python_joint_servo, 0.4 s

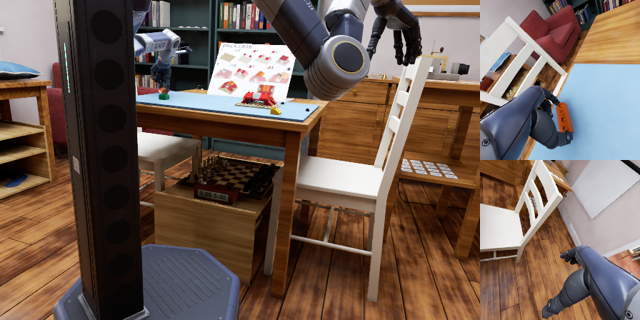R joints 60 47 -44 114 32 -106 21, 464 -343 930, 0 0 -100, 97 -26 0, 96, tips 15 -12 123, 21 106 124, 4 106 125, -13 107 122, -28 104 102. L joints 83 50 -60 71 12 -79 58, 387 661 760, 0 -3 -100, -11 -99 3, 38, tips 15 -12 125, 15 -85 126, 6 -44 68, -10 -40 60, -21 -40 55. Torso joints 496. Base. Camera -354 -759 912, 63 72 -30, 76 -64 5
right.servo_j([1.040, 0.826, -0.767, 1.985, 0.562, -1.845, 0.371])
right.gripper.move(0.096)
right.move_thumb(0.015, -0.012, 0.123)
right.move_index(0.021, 0.106, 0.124)
right.move_middle(0.004, 0.106, 0.125)
right.move_ring(-0.013, 0.107, 0.122)
right.move_little(-0.028, 0.104, 0.102)
left.servo_j([1.447, 0.865, -1.051, 1.235, 0.212, -1.373, 1.008])
left.gripper.move(0.038)
left.move_thumb(0.015, -0.012, 0.125)
left.move_index(0.015, -0.085, 0.126)
left.move_middle(0.006, -0.044, 0.068)
left.move_ring(-0.010, -0.040, 0.060)
left.move_little(-0.021, -0.040, 0.055)
torso.move(0.496)
base.move(0.000, 0.000, 0.000)

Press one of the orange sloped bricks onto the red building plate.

right.servo_j([1.041, 0.824, -0.769, 1.985, 0.560, -1.842, 0.370])
left.servo_j([1.407, 0.863, -1.090, 1.407, 0.240, -1.498, 1.019])
left.gripper.move(0.023)
left.move_thumb(0.017, -0.041, 0.119)
left.move_index(0.018, -0.055, 0.121)
left.move_middle(0.006, -0.044, 0.064)
left.move_ring(-0.010, -0.041, 0.057)
left.move_little(-0.021, -0.040, 0.052)
